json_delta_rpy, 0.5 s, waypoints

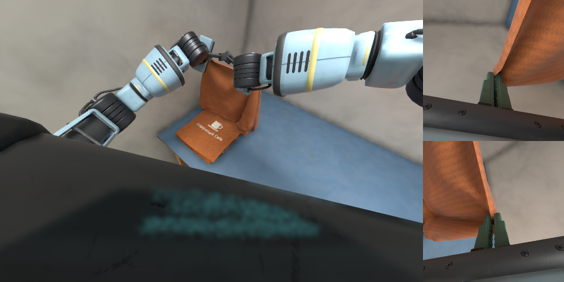R 611 -9 1138, 85 -12 -52, 48 -24 84, 5. L 715 190 1138, 87 -1 -49, -47 24 -85, 2. Base. Head 14 54. Camera 83 18 1431, 56 14 -81, 25 -97 0

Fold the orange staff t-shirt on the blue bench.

{"right": {"position": {"x": -35.3, "y": 16.8, "z": -5.0}, "rotation": {"roll": -0.6, "pitch": -0.8, "yaw": -0.1}, "grip": 0.06}, "left": {"position": {"x": -35.3, "y": 16.8, "z": -5.0}, "rotation": {"roll": -0.4, "pitch": -0.2, "yaw": 0.1}, "grip": 0.01}, "base": {"forward": 0.2, "left": -0.1, "turn_left": -0.1}, "head": {"pan": 0.0, "tilt": -0.1}}
